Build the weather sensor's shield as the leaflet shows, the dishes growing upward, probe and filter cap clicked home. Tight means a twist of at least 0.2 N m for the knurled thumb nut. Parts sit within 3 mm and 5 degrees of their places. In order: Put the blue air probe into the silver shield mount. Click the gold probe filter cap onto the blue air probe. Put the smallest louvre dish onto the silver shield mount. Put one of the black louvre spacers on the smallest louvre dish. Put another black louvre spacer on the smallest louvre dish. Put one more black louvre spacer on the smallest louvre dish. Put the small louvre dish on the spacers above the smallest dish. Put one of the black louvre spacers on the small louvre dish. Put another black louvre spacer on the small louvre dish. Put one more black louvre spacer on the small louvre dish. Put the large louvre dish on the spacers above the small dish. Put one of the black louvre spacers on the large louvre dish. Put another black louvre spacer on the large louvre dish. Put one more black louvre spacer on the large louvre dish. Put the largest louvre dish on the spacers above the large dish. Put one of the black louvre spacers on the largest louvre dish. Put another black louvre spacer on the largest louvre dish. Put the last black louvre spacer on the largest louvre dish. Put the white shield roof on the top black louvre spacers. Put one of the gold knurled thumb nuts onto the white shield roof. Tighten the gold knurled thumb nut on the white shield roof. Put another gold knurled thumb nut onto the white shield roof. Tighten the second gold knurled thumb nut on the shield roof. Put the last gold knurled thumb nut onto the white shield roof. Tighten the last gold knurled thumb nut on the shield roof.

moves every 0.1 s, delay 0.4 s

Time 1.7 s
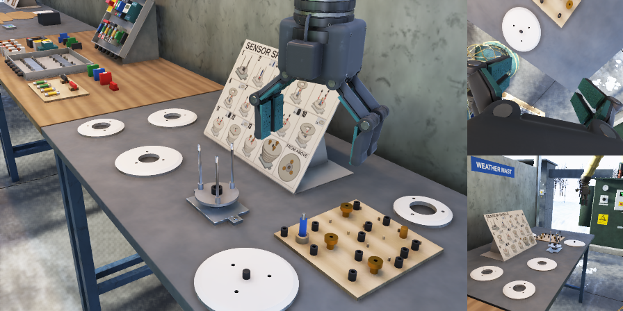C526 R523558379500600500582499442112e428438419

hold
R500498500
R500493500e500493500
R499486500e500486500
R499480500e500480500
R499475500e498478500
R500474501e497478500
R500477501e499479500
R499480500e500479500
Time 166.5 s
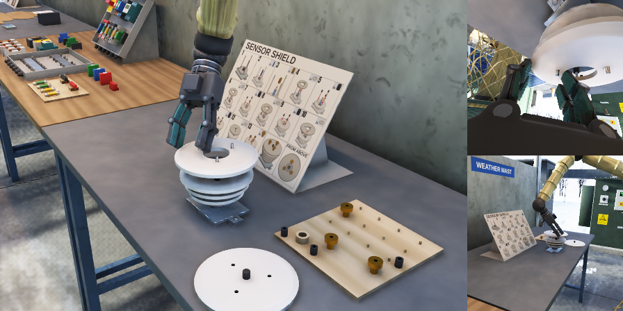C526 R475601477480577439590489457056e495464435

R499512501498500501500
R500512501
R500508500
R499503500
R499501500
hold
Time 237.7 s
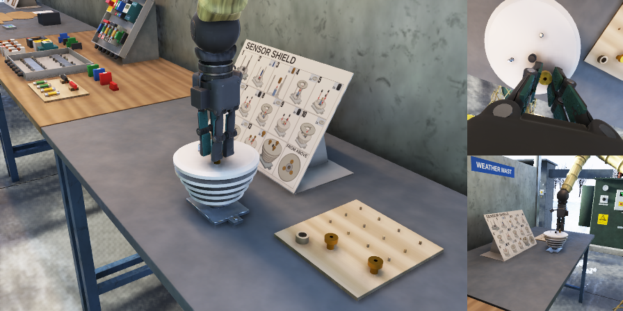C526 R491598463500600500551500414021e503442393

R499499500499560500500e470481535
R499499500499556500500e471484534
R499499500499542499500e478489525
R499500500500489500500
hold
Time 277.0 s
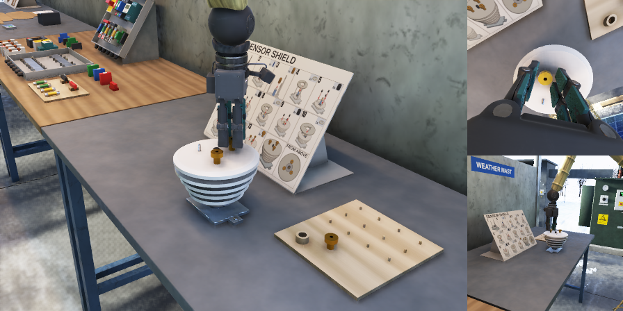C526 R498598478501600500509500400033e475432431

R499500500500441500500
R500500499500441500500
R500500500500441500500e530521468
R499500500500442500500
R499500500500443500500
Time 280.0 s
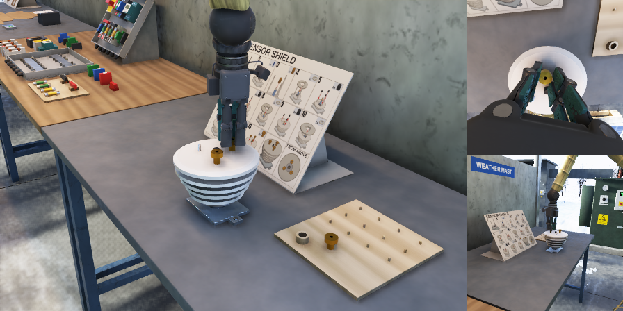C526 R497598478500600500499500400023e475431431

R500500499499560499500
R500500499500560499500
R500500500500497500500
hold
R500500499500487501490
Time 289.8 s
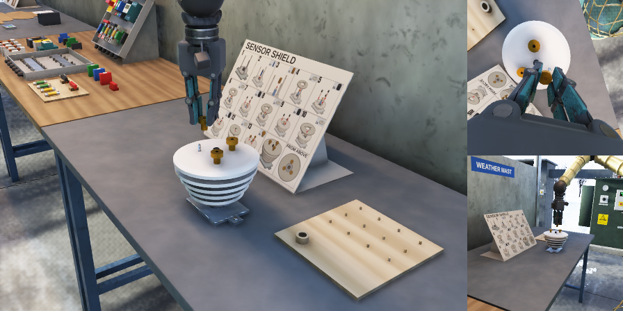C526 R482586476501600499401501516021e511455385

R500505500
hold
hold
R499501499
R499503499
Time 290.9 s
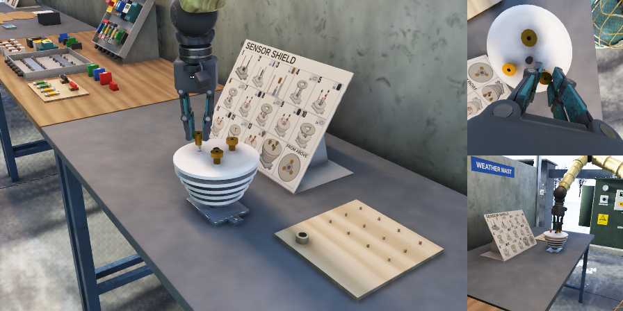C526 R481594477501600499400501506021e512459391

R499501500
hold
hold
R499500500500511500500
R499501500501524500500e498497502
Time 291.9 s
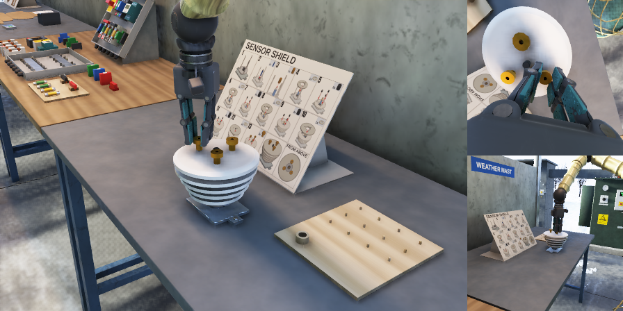C526 R481597477501600500407501537021e511458393

R499501500500553500500e491487511
R499501500500553500500
R499501500500553500500e488486514
R499501500500553500500
R499501500500554500500e484484517
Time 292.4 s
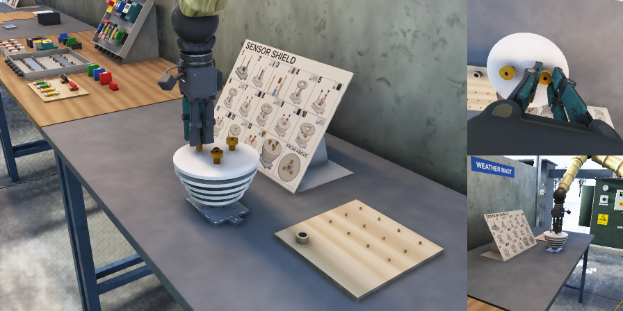C526 R481597477500600500478500597021e507452398

R499501500499555500500
R499501500499556500500e480482522
R499501500500556500500
R499501500500557500500
R499501500499558500500e471482529
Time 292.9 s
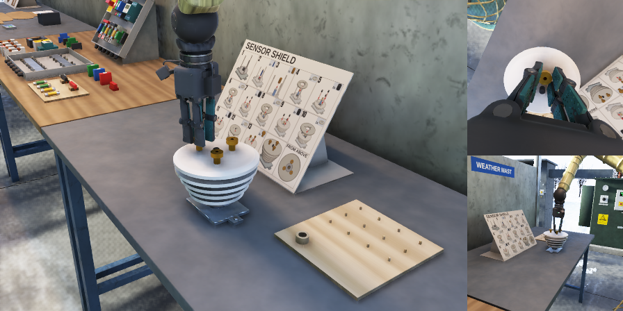C526 R481597477501600500570500571021e499443406

R499501500499558500500
R499501500499559500500
R499501500499559500500e468487530
R499501500499558500500
R499501500499558500500
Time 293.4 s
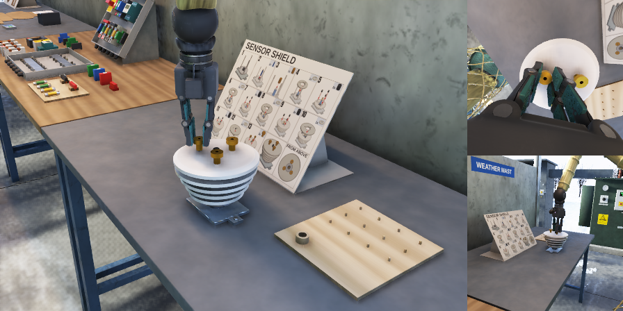C526 R481597477500600500596500472021e485433419

R499501500499559500500
R499501500499559499500e472495524
R499501500499558499500
R499501500500558500500
R499501500500559500500
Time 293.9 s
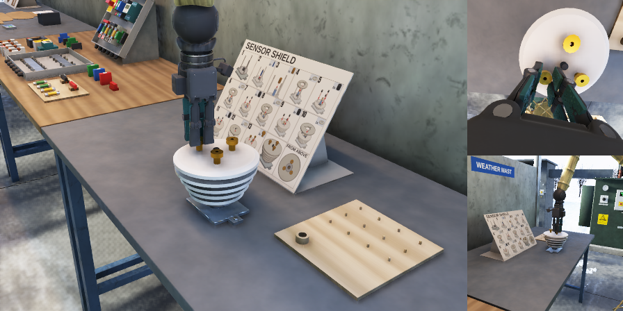C526 R481597477500600500518500402021e469427433

R499501500499559500500
R499501500499558500500
R499501500499558500500e478501518
R499501500500559500500
R499501500500559500500
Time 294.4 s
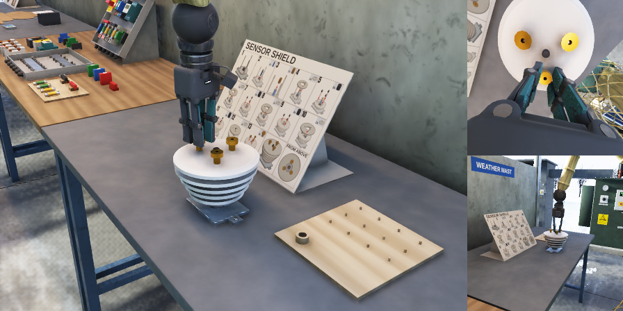C526 R481597477500600500420500439021e456426443

R499501500499557500500
R499501500499547500500
R499501500500534500500
R499500500500519500500
R499500500500507500500
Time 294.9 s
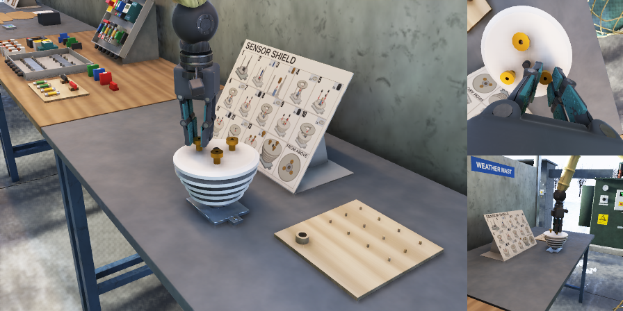C526 R480597477500600500410500543021e443427453

hold
hold
R499501500499489500512
R499501500499475500500
R499501500500460500500
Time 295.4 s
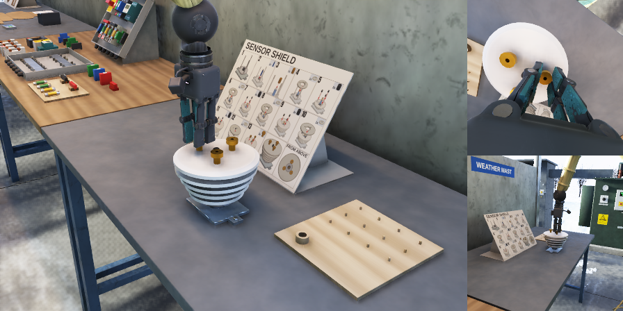C526 R480597477500600500429500570021e438428456

R500500500500448500500
R501499500500443500500
R500499500500442500500
R499500500500442500500e526498480
R499500500500442500500
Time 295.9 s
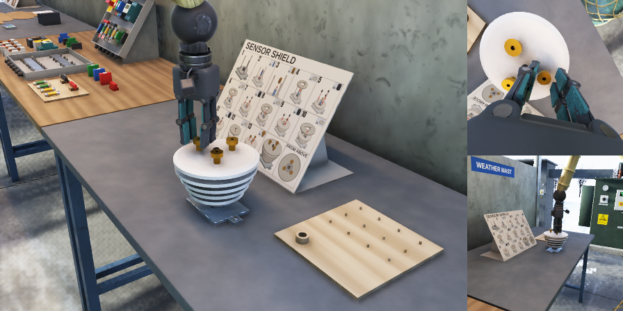C526 R480597477500600500402500522033e444427452

R500500500500442500500
R500500500500442500500
R499499501500442501500
R500499500500441500500
R501500500500442500500e526504480
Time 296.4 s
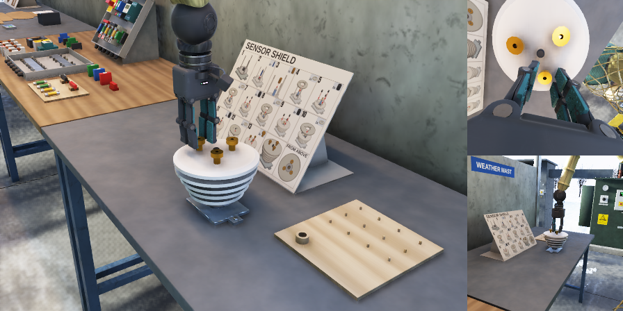C526 R480597477501600500436500423033e457426443

R500500500500442500500
R499500500500442500500
R499500500500442500500e530510475
R499500500500442500500
R500500500500442500500
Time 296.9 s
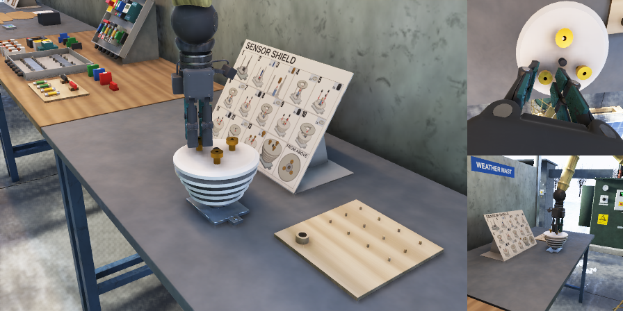C526 R480597477500600500540499408033e470428432

R500500500500442500500e533517470
R500500500500442500500
R500500499500442500500
R499500499500442500500e528521473
R499500500500443500500
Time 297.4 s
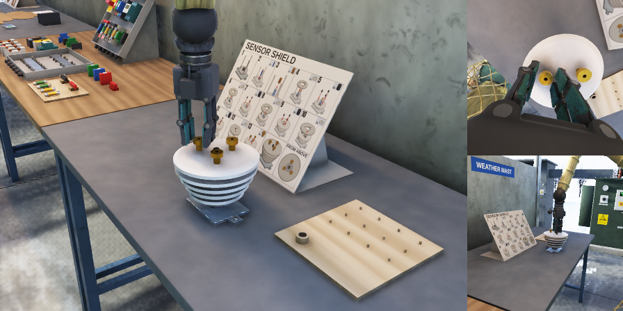C526 R480597477501600499600499494033e487435418

R500500500500444500500
R500500500500445500500e519519481
R499500500500446500500
R499500500500447500500e515517484
R499500500500447500500
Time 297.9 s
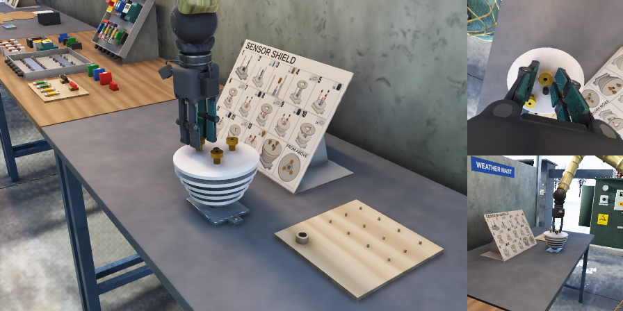C526 R481597477501600499552500585033e501445405

R499500500500448500500
R500499501500449500500e510514488
R499499501500449501500
R500500500500449501500
R500500499500450500500e507511492
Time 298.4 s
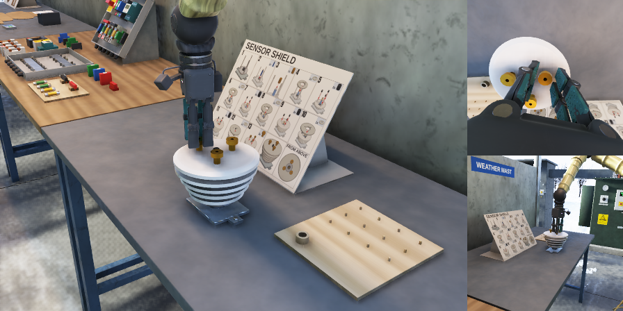C526 R480597477501600500456501590033e508454397

R499500500500458500500
R499500500500469500481
R500500500500484500500
R499499501500498500500
R499499500500511500500e500499500
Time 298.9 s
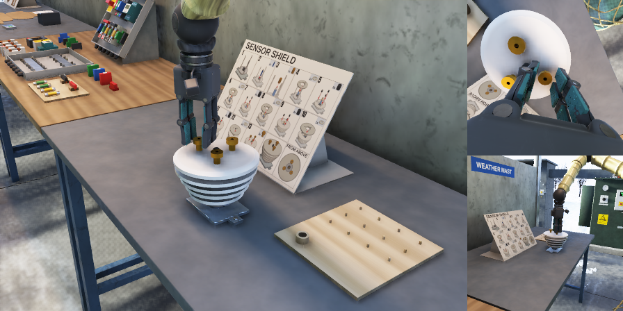C526 R480597477500600499402500521033e512460392

R499499500501521500500
R499499500500534500500e496493504
R499499500500545500490e494492507
R499499500500551500500
R499499500500552500500e492489509
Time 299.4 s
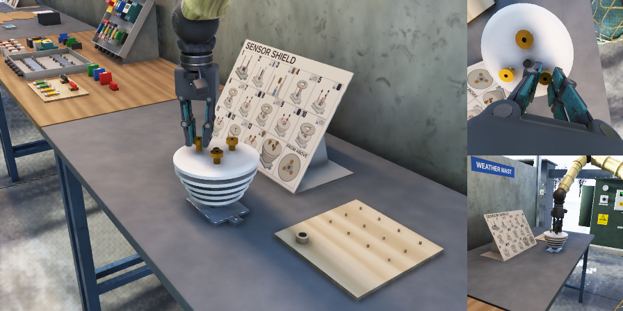C526 R481597477500600500403500523021e512460392

R499499500500552500500
R499499500500552500500e491488510
R499499500500552500500
R499499500500553500500e488486514
R499499500499554500500
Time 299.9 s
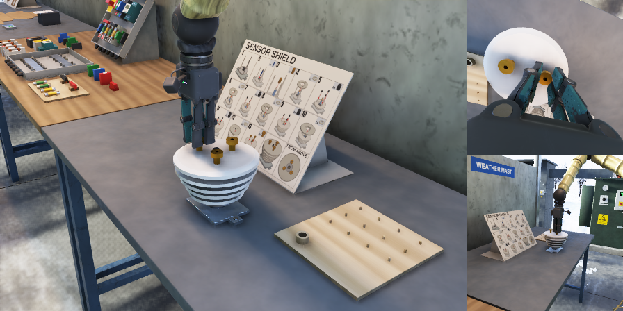C526 R481597477500600500459500591021e508454397

R499499500499554500500e484484517
R499499500499554500500
R499499500500555500500e480482520
R499499500500556500500
R499499500499557500500e474480526
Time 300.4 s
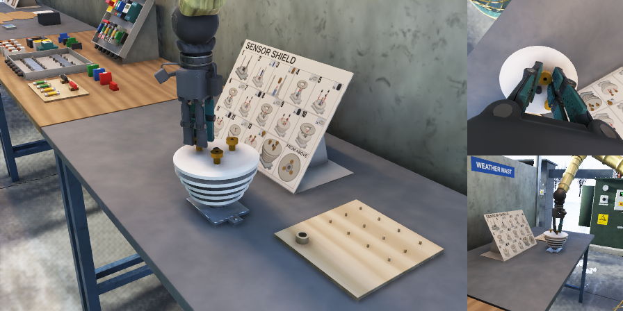C526 R481597477500600500554500584021e501446404

R499499500499558500500
R499500500499559500500e468482529
R499500500499560500500e467484529
R499499500499560499500e467486529
R499499500499559499500
